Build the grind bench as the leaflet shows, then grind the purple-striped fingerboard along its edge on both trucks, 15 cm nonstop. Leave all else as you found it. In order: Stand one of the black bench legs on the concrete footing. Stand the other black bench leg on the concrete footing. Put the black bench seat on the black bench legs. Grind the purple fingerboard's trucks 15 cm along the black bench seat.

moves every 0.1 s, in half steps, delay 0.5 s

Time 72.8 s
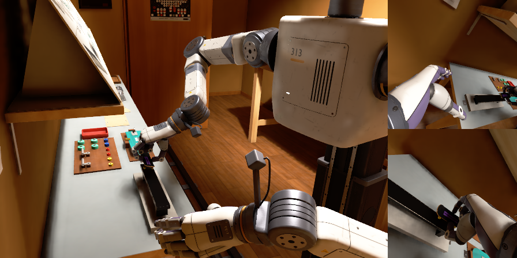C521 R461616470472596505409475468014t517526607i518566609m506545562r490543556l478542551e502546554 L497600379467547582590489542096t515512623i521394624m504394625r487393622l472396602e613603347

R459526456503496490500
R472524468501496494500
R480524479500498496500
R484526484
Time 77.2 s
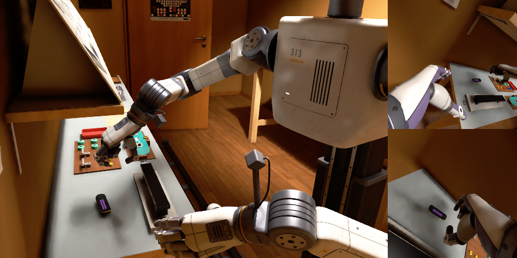C521 R446607446493599509410497457027t517518607i517576608m506544574r490540566l479539560e490568533 L497600379468547582590489542096t515512623i521394624m504394625r487393622l472396602e613603346

hold
hold
hold
hold
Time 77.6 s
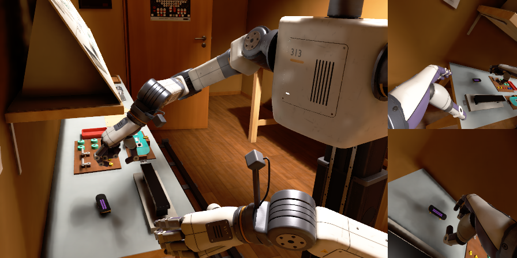C521 R446607446493599509410497457027t517518607i517576608m506544574r490540566l479539560e490568533 L497600379468547582590489542096t515512623i521394624m504394625r487393622l472396602e613603346

done
